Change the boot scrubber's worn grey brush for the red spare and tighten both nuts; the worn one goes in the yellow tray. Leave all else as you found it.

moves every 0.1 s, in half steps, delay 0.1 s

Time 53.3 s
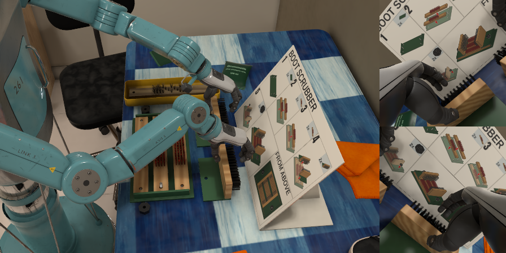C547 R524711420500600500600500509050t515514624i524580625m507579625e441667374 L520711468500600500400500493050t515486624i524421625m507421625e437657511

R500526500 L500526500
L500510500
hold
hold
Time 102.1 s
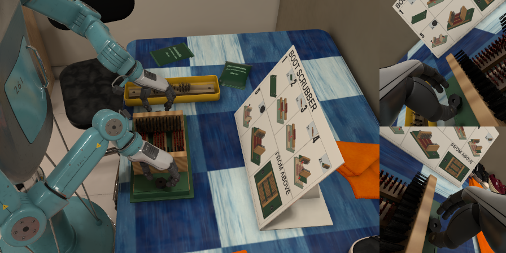C547 R477714408500600500598500482039t515520624i524574626m506574626e406687360 L472711473500600500402500482038t515480625i524427626m506427625e412670533

R498490500500446500500
R498492502500446500500
R500494500502448500500e515474441
R500494500502456500500
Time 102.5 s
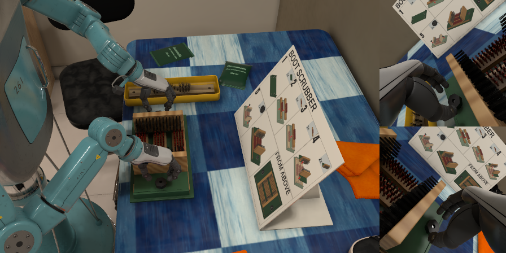C547 R477712408500600500598500522039t515520624i524574626m506574626e408683349 L472711473500600500402500482038t515480625i524427626m506427625e412670533

R500494500502466500500
R500496500500480500500
R500498500500492500500
hold
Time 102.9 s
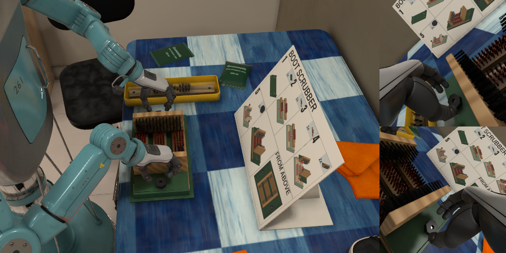C547 R477711408500600500593500538039t515520624i524574626m506574626e410681344 L472711473500600500402500482038t515480625i524427626m506427625e412670533

hold
hold
R498482498500502500500 L498482502
R497462492500506500500 L493462507500502500500
R489444476500518500500 L485444520500506500500
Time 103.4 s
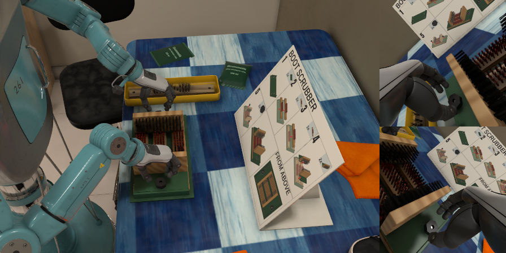C547 R476709408500600500593500537039t515520624i524574626m506574626e411680344 L472709473500600500402500482038t515480625i524427626m506427625e412669534

R480436465500528500500 L476436533500510500500
R477436459500532500500 L469434539502512500500e492460551
R477440459500532500500 L471438537502510500500
R482454466498526500500 L478452530500508500500
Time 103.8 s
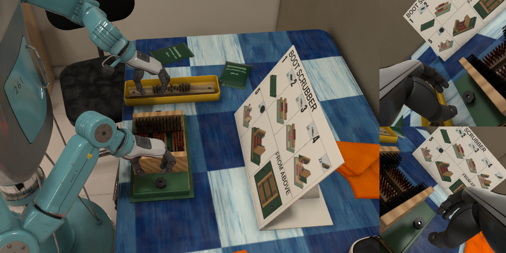C547 R473695401501600501598499518039t515520624i524574626m506574626e410680343 L467695480501600500401501489038t515480625i524427626m506427625e410662543

R487468478498518502500 L485470520500506502500
R493484489 L493484509
hold
L500500500
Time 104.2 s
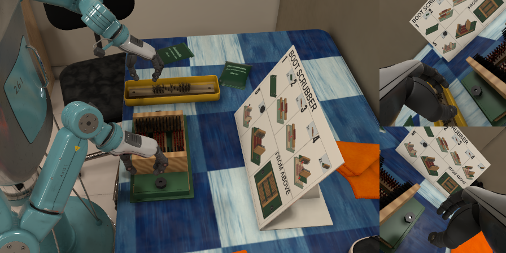C547 R470690397500600500600500507039t515520624i524574626m506574626e411680343 L464689484500600500400500493038t515480625i524427626m506427625e409659546

hold
hold
hold
hold
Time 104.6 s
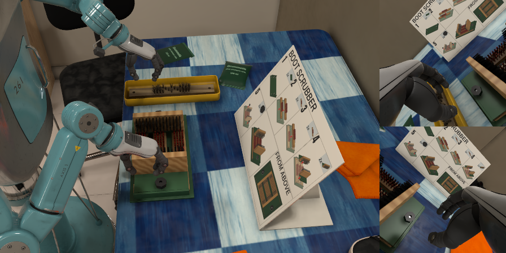C547 R470690396500600500600500508039t515520624i524574626m506574626e411680343 L464690484500600500400500493038t515480625i524427626m506427625e409659546

hold
hold
hold
hold
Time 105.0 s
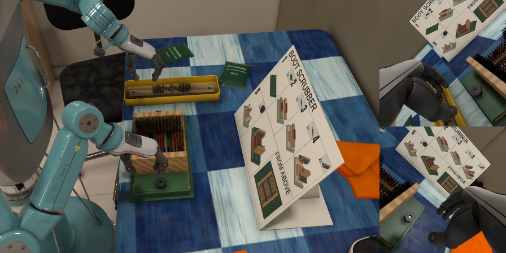C547 R470690396500600500600500508039t515520624i524574626m506574626e411680343 L464690484500600500400500493038t515480625i524427626m506427625e409659546

done
